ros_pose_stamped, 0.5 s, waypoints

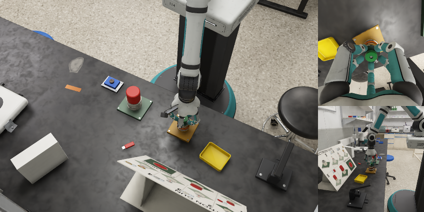R 478 234 89, 0 0 -100, -95 -30 0, 40, tips 0 -28 147, 26 -9 146, 16 23 147, -16 23 146, -26 -9 146. Base. Camera 1033 536 1153, -43 -33 -84, -60 80 -1
pose: {position: {x: 0.4782, y: 0.2344, z: 0.0894}, orientation: {x: 0.806, y: -0.592, z: 0.002, w: 0.002}}
gripper: {position: 0.0396}
thumb: {thumb_x: 0.0000, thumb_y: -0.0275, thumb_z: 0.1467}
index: {index_x: 0.0261, index_y: -0.0086, index_z: 0.1464}
middle: {middle_x: 0.0164, middle_y: 0.0228, middle_z: 0.1468}
ring: {ring_x: -0.0160, ring_y: 0.0226, ring_z: 0.1462}
little: {little_x: -0.0263, little_y: -0.0087, little_z: 0.1464}
base: {forward: 0.0000, left: 0.0000, turn_left: 0.000}

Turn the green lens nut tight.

pose: {position: {x: 0.4783, y: 0.2347, z: 0.0894}, orientation: {x: 0.778, y: -0.629, z: -0.001, w: 0.001}}
gripper: {position: 0.0250}
thumb: {thumb_x: 0.0000, thumb_y: -0.0191, thumb_z: 0.1467}
index: {index_x: 0.0200, index_y: -0.0064, index_z: 0.1464}
middle: {middle_x: 0.0127, middle_y: 0.0168, middle_z: 0.1469}
ring: {ring_x: -0.0124, ring_y: 0.0170, ring_z: 0.1463}
little: {little_x: -0.0197, little_y: -0.0066, little_z: 0.1464}
base: {forward: 0.0000, left: 0.0001, turn_left: 0.000}
